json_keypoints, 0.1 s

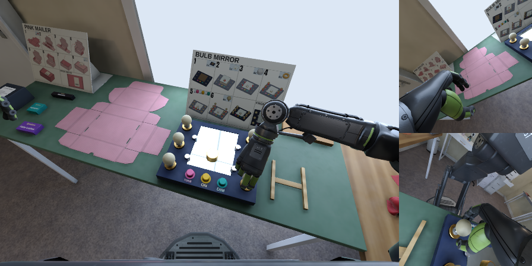R 325 -165 95, -1 0 -100, -86 51 1, 49, tips 15 17 124, 24 80 126, 7 81 126, -10 40 66, -22 39 59. L 360 485 310, 1 -1 -100, -98 19 -1, 45, tips 15 -16 125, 24 -77 125, 6 -77 125, -10 -40 66, -22 -39 59. Base. Head 0 52. Camera 96 2 613, 62 0 -78, 0 -100 0
{"right": {"points": [326.6, -164.7, 214.6, 355.0, -182.5, 94.3, 296.0, -147.6, 94.8], "thumb": [14.7, 16.6, 124.1], "index": [24.4, 79.7, 125.7], "middle": [6.8, 80.6, 126.4], "ring": [-9.5, 40.1, 66.1], "little": [-21.6, 39.5, 59.1]}, "left": {"points": [358.8, 485.4, 429.5, 327.7, 490.7, 309.2, 392.0, 478.4, 309.9], "thumb": [15.2, -16.4, 124.6], "index": [24.1, -76.9, 124.9], "middle": [6.3, -76.9, 125.2], "ring": [-9.8, -40.3, 65.6], "little": [-21.6, -39.3, 59.2]}, "base": [0.0, 0.0, 0.000], "head": [0.000, 0.902]}

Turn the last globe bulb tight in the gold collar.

{"right": {"points": [344.5, -152.9, 214.0, 372.5, -170.0, 93.9, 315.5, -135.9, 94.1], "thumb": [14.7, 15.9, 124.5], "index": [24.1, 77.2, 125.2], "middle": [6.0, 77.4, 125.3], "ring": [-9.5, 40.2, 66.6], "little": [-21.5, 39.5, 58.8]}, "left": {"points": [359.2, 485.3, 429.6, 328.3, 490.4, 309.3, 392.0, 478.2, 309.8], "thumb": [15.5, -16.7, 124.4], "middle": [6.3, -76.4, 125.1], "ring": [-9.8, -40.8, 65.1], "little": [-21.4, -39.3, 58.9]}, "base": [0.1, -0.1, 0.000]}
